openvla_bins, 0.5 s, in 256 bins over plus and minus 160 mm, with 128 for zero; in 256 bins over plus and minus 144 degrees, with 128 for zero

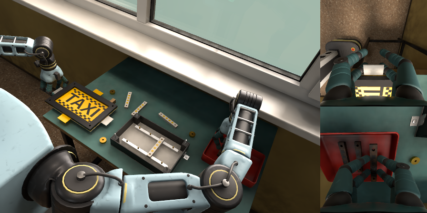R 239 143 831, -10 69 71, -83 -45 32, 13, tips 19 -15 131, 19 15 131, -19 15 131, -19 -15 132. L -461 -67 1003, -10 69 71, 53 -57 63, 25, tips 19 20 131, 19 -20 131, -19 -21 132, -19 21 131. Base. Camera 731, 10 -69 -72

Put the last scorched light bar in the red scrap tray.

127 137 137 128 128 128 0 127 129 128 128 127 128 128 128 128 128 128 127 128 128 128 128 128 128 57 128 128 128 128 128 128 128 128 127 128 128 128 128 128 128
